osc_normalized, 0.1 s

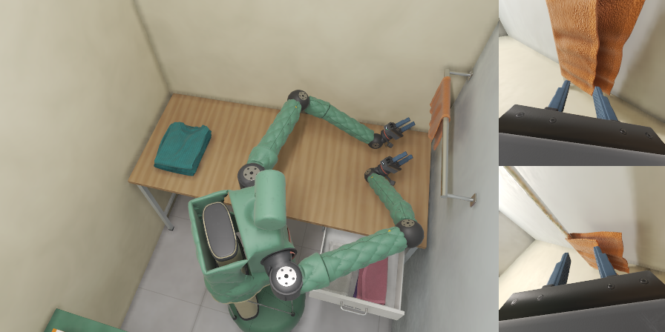R 865 203 1097, 70 -9 71, 70 -8 -71, 44. L 974 384 1107, 73 -15 67, 66 -14 -74, 44. Base. Camera -29 -617 2698, 7 54 -84, 96 -27 -10

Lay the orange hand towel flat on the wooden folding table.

[0.064, 0.012, -0.010, 0.000, 0.000, 0.000, 0.20, 0.062, 0.016, -0.009, 0.001, -0.005, 0.000, 0.20, 0.000, 0.000, 0.000]
